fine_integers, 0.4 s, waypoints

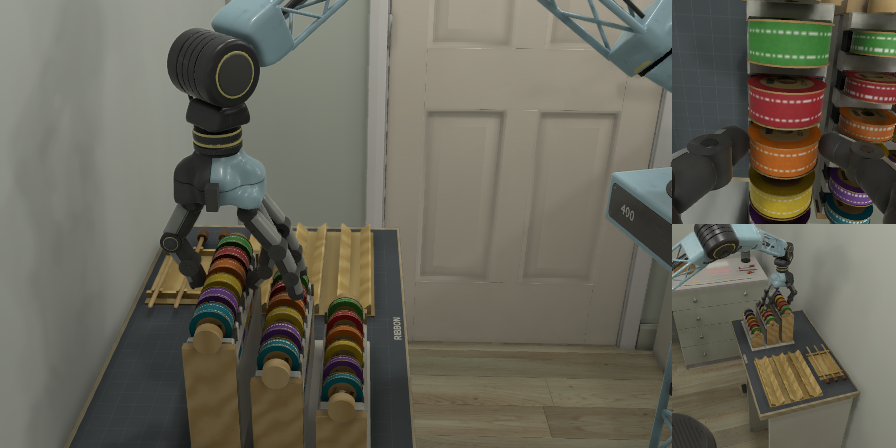R 783 -22 188, 1 -1 -100, -97 26 -1, 50, tips 0 -38 176, 30 95 176, 0 36 178, -30 95 176. Base. Camera 854 929 727, -20 -87 -44, -97 22 0
78270,-2151,18845,-19111,24929,-153,5033,0,-3782,17599,3034,9481,17630,0,3581,17825,-3034,9495,17571,0,0,0

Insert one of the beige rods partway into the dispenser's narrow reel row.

78267,-2249,20439,-19107,24926,-156,5471,0,-4082,17599,3034,10483,17179,0,3769,17823,-3034,10501,17117,-1,-1,3
